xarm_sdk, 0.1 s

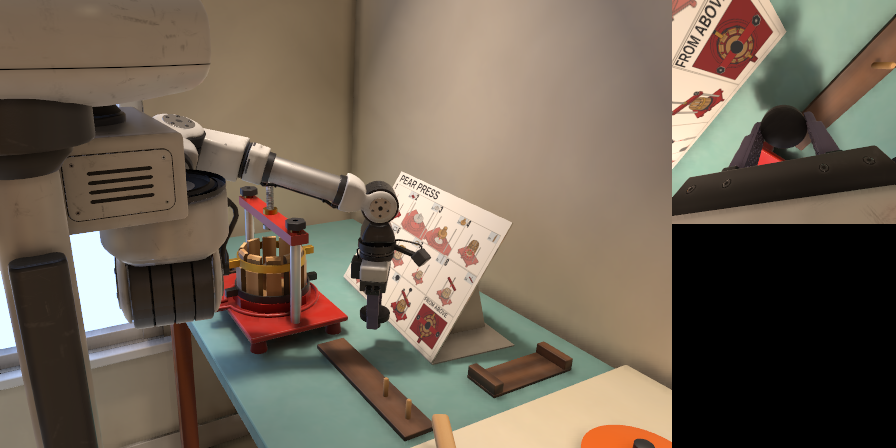R 660 203 840, 1 1 -100, -64 -77 -1, 55. Base. Camera 106 -592 1349, 48 82 -32, 87 -50 2
arm.set_servo_cartesian([660.4, 203.0, 840.1, -179.2, 0.0, -39.9])
arm.set_gripper_position(427)
base.move(0.0, 0.0, 0.0)

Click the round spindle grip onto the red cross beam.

arm.set_servo_cartesian([644.5, 231.2, 897.8, -179.2, 0.0, -38.9])
arm.set_gripper_position(350)
base.move(-0.1, 0.0, 0.0)
